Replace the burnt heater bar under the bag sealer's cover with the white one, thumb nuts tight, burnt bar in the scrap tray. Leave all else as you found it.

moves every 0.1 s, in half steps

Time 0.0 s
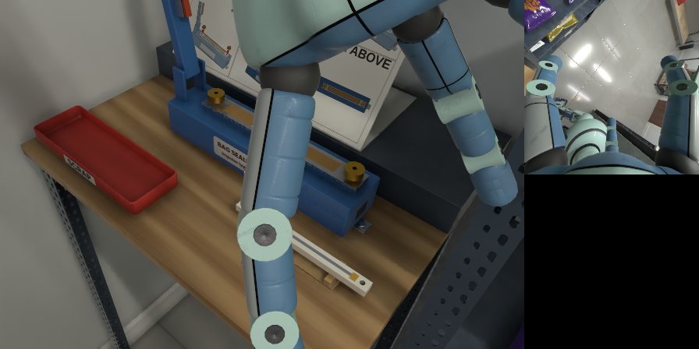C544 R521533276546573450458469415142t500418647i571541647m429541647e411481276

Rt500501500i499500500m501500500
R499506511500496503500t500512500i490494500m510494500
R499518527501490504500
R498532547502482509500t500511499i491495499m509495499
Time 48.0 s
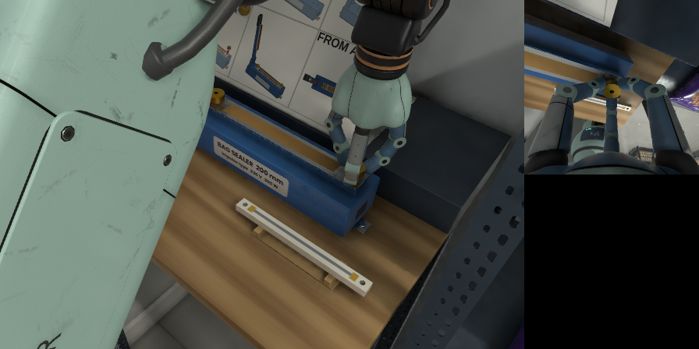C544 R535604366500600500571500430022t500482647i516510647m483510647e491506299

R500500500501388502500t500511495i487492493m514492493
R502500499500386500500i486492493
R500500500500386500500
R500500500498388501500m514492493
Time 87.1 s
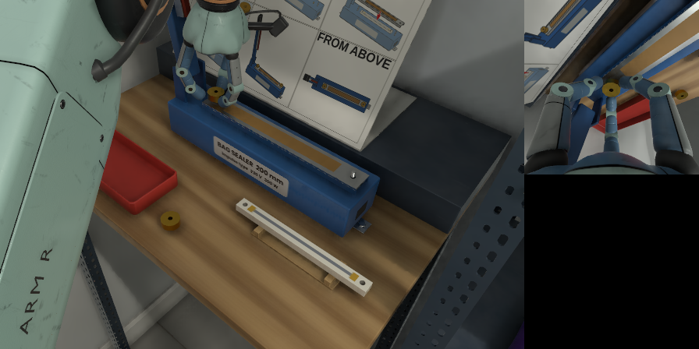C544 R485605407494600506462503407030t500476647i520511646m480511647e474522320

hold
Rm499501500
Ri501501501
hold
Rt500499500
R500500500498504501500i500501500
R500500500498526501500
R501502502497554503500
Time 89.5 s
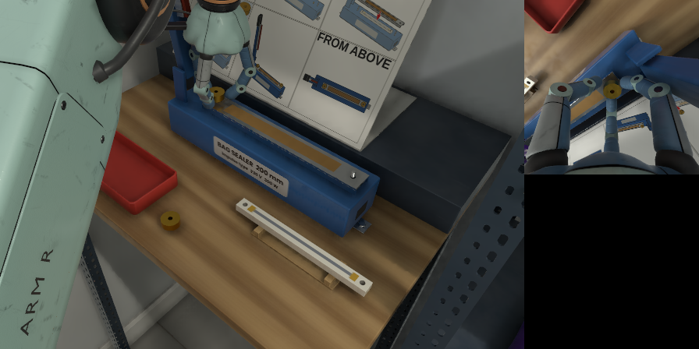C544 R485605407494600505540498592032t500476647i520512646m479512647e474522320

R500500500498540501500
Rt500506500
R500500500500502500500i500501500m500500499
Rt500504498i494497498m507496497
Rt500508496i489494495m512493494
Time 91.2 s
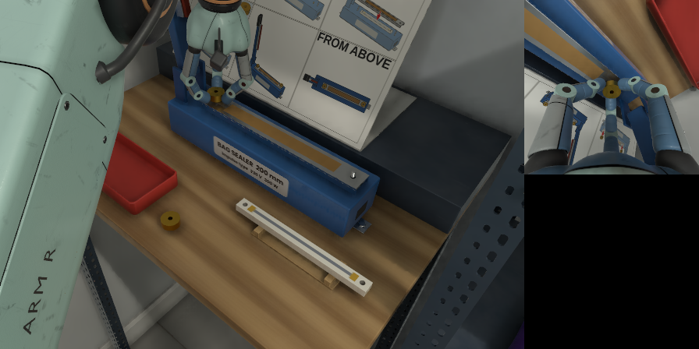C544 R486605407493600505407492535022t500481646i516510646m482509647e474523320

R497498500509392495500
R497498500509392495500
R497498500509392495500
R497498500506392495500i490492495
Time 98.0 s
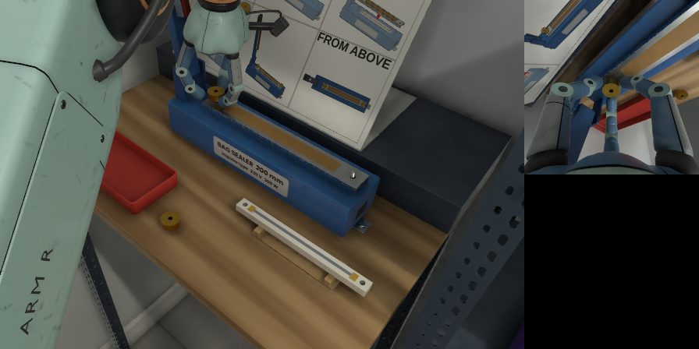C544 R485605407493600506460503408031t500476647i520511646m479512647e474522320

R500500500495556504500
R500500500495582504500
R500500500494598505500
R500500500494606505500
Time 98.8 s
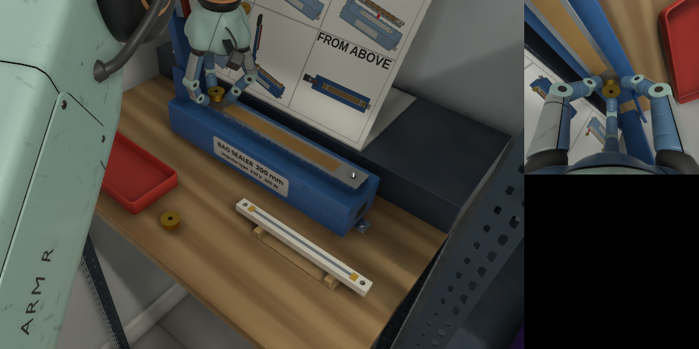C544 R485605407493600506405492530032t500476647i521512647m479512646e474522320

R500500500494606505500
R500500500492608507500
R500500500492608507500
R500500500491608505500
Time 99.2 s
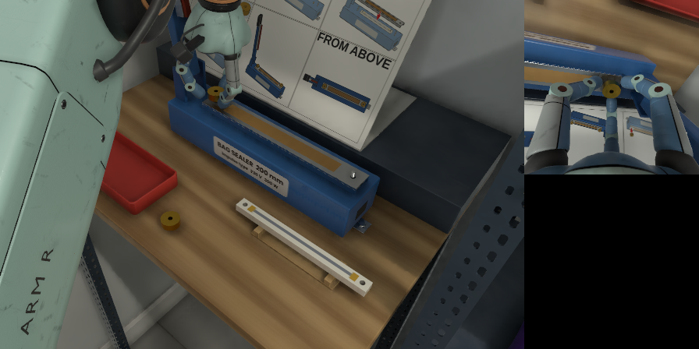C544 R485605407493600506457492590032t500476647i521512647m479512646e474522320

R500500500491608505500
R500500500494608505500
R498500501494604505500
R498500501494590505500
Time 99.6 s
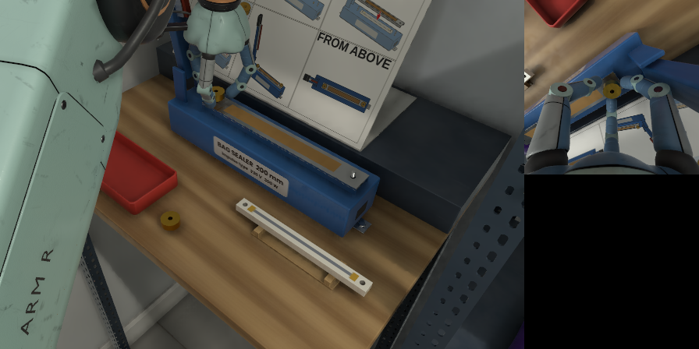C544 R485605407493600506533497594032t500476647i520512647m479512646e474522320

R500502500495570504500t500506500i495497500m505497500
R500500500498538501500m509495500
R500498500500512500500t500506500m504497500
R500500500t500506500i499500500m500500499
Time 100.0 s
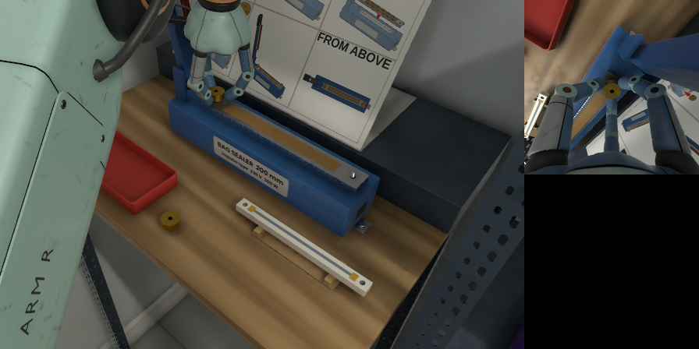C544 R485605407493600506555499583024t500481648i518510647m482511647e474522320

Rt500505498i494497497m506496497
Rt500508496i489494494m511493494
R500500500500496500500
R500500500502474499500
R500500500503446497500
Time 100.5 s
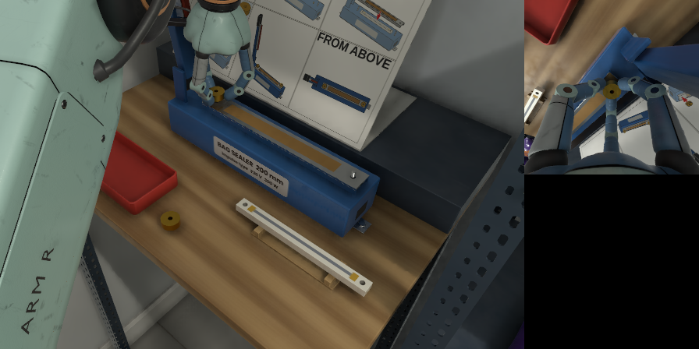C544 R485605407493600506543498590022t500482647i516510646m482510646e474522320

R500498500505420496500m511495495
R500498500506402495500
R500498500509394495500t500509496i489492494m514494494
R500498500509392495500t500510495i488492493m515494493
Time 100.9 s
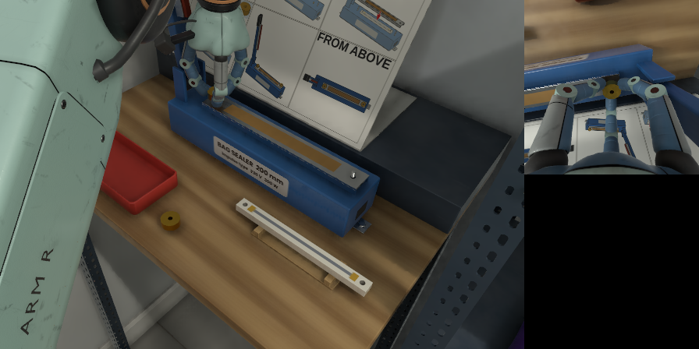C544 R485605407493600506471492595022t500482647i516510646m482510647e474522320

R500498500506392495500t500511495i487492493
R498500501506392495500m516493492
R498498501508392493500
R498498501509394495500
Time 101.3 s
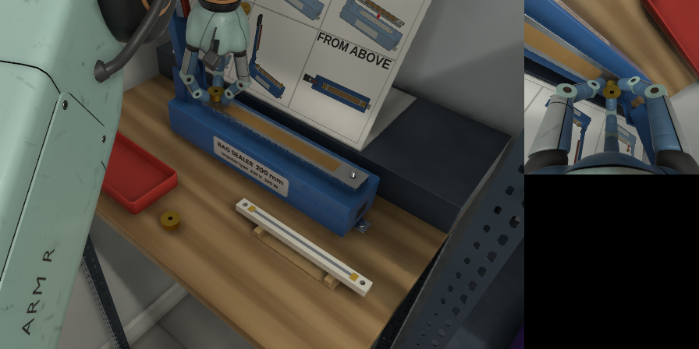C544 R486605407494600506410492544022t500482646i516510646m482510647e474522320

R498498501507394496500
R498498501506392495500
R498498501508392493500
R496498501509392495500
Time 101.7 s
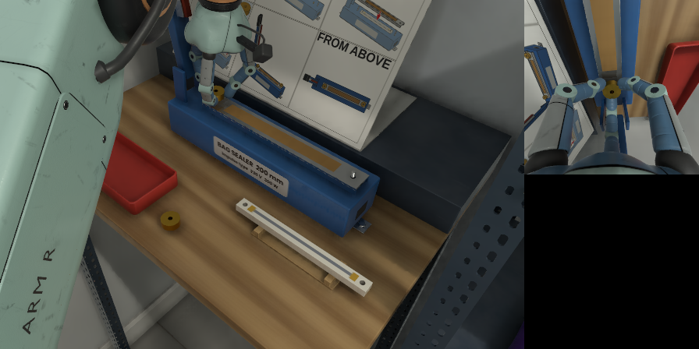C544 R486605407494600505406496465022t500482646i516509646m483510646e474522320

R497500500507392496500
R497500500507396496500
R497500500507412496500i487493494m514494493
R497500500505432496500t500508496i490495495m511495495
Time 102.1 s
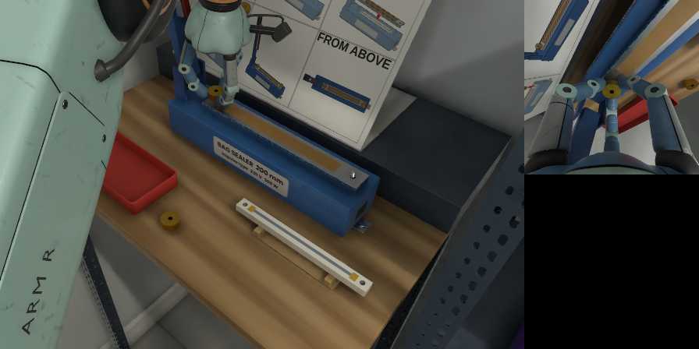C544 R486604407493600506452502412022t500481647i517509646m484510646e474522320

R497500500502460499500t500503499i496498499m504498499
Rt500499500i500501500m499500500
Rt500497500i502502500m497501500
Rt500496500i503502500m496502500
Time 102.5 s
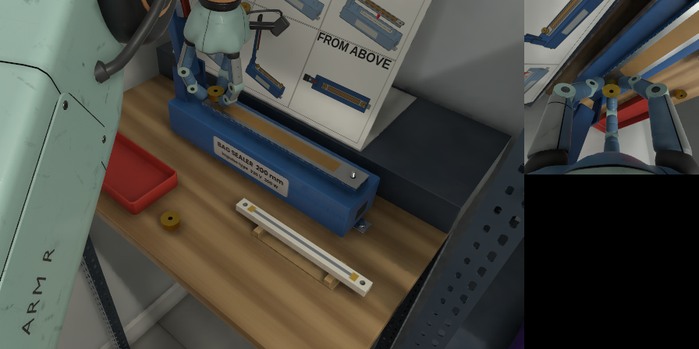C544 R485604407493600505463502407026t500479647i519510646m482511647e474522320

hold
Rm498501500
Rt500499500
Ri500501500
Ri500501500
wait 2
R500500500498526501500
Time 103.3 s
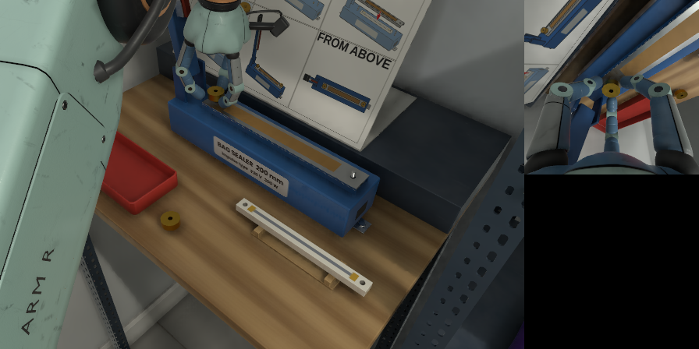C544 R485605407493600505462502407031t500476647i521512647m479512647e474522320

R500500500497556503500
R500500500495582504500
R500500500493598504500
R500500500491606505500
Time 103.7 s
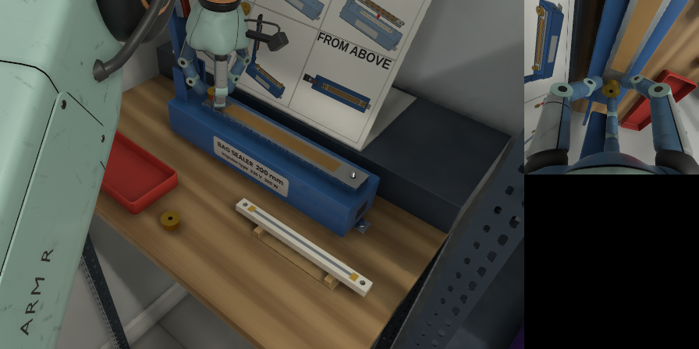C544 R485604407493600506418498442031t500476647i521512647m480512646e474522320

R498500501494608505500
R500500500494606505500m499500500
R500500500491606505500
R500502500491608505500
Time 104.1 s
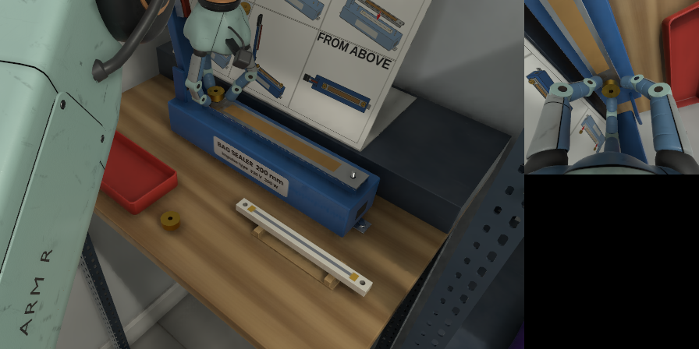C544 R485604407493600506402492519031t500476647i521512647m480512646e474522320

R500500500494608505500
R500498500494606505500
R500500500492608507500
R500502500492608507500
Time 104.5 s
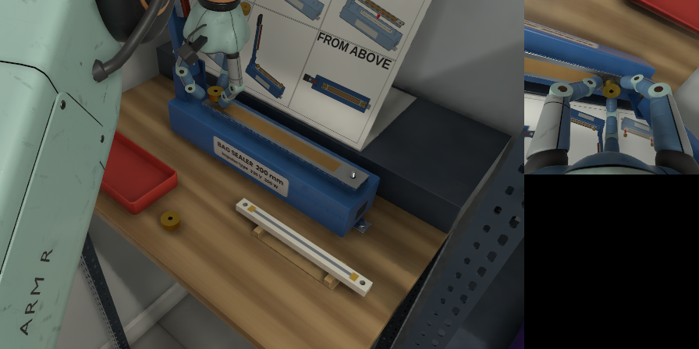C544 R485604407493600506447492584031t500476647i521512647m479512646e474522320

R500500500494606505500
R500498500493606504500
R500500500493604504500i501502500
R500502500494588505500
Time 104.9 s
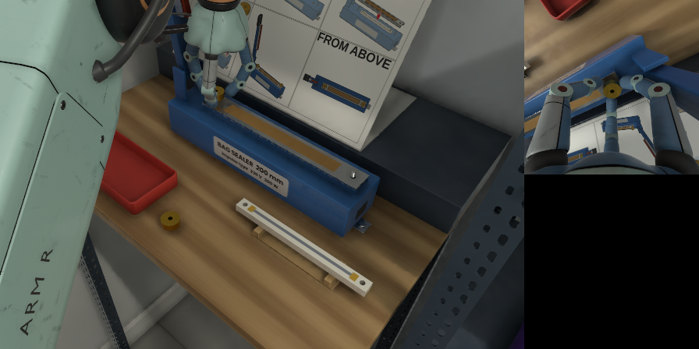C544 R485604407494600506523496597031t500476647i520511646m479512646e474522320

R498500501495570504500t500506500i496498500m504498500
R500500500497540503500i496498500
Rt500506500m504498500
Rt500501500m499500500
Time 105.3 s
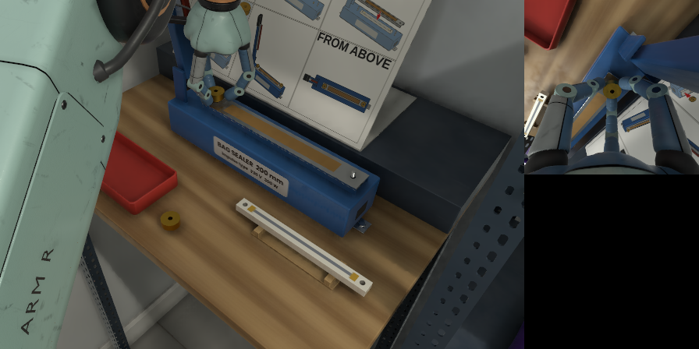C544 R485604407493600505554499584025t500480647i518511647m481511647e474522320

Rt500505498i495497498m505497498
Rt500509496i490494495m511493495
R500500500502496499500t500512494i486492492m515491492
R500500500503474497500i487492493
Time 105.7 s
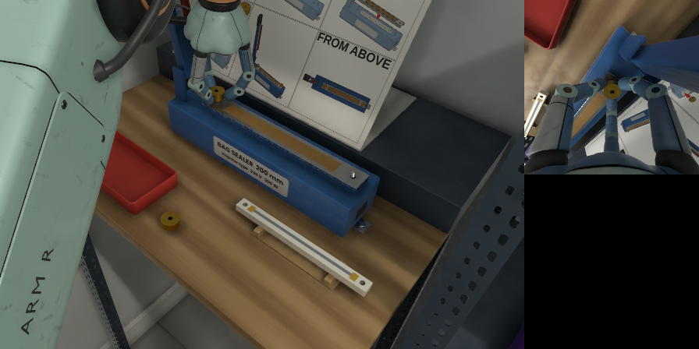C544 R485605407493600506553499585023t500482647i517510646m482510646e474522320

R500500500503446497500m514492493
R500500500505418496500
R500500500506402495500
R500498500506394495500
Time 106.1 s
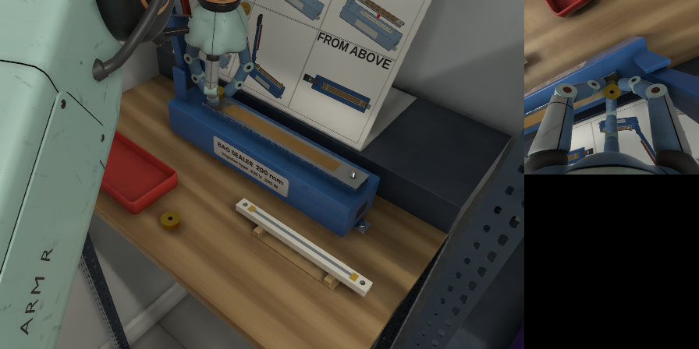C544 R485605407494600506499494600022t500482646i516510646m482510646e474522320

R498500501506394495500
R500500503507394496500
R498500501507394496500
R498500501508394493500
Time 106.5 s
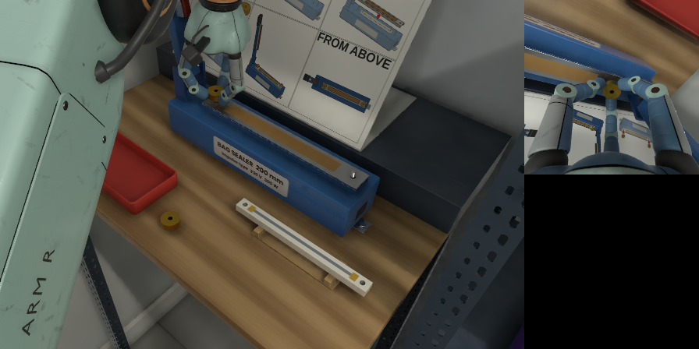C544 R485605407493600505427491568022t500482646i516510646m482509646e474522320

R498498501508394493500
R498498501507394496500
R498500501507394496500i489493494m514494493
R498500501508392493500
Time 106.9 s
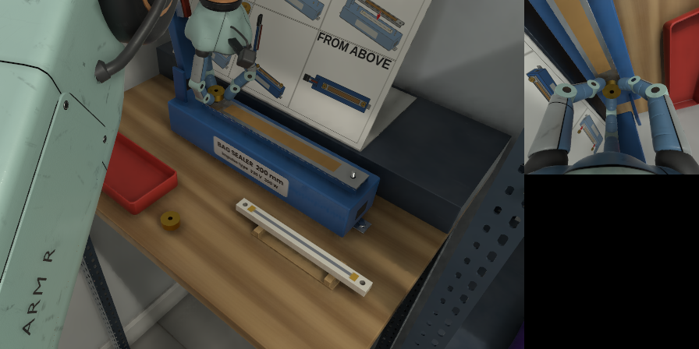C544 R486604407493600506400493495022t500481646i516509646m483510646e475522320

R496500501508392493500
R496500501507394496500
R497500500507396496500
R497500500506410495500
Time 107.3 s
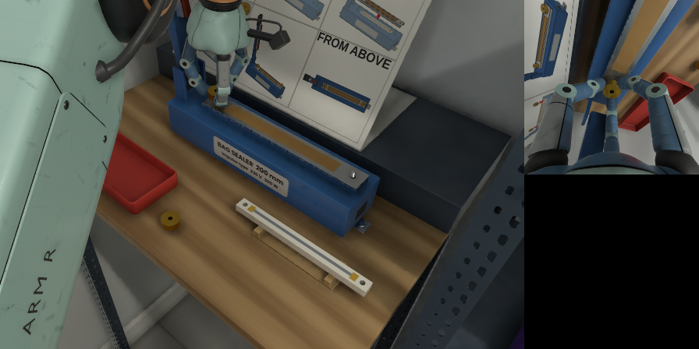C544 R486604407493600506434500425022t500481646i517509646m483510646e474522320

R497498500505430496500t500508497i491495496m509495496
R497500500502462499500t500503499i497498499m503498499
R497500500t500499500i501501500m499500500
Rt500497500i502502500m497502500
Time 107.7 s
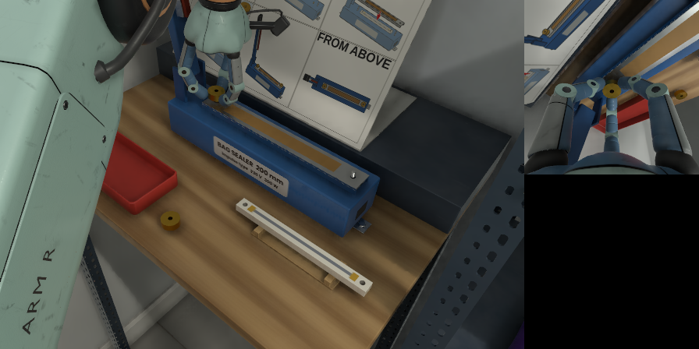C544 R486604407494600505462503407024t500480647i518509646m482510646e474522320

Rt500497500i502502500
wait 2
Rt500499500
hold
Ri501501500m499500500
Rt500499500
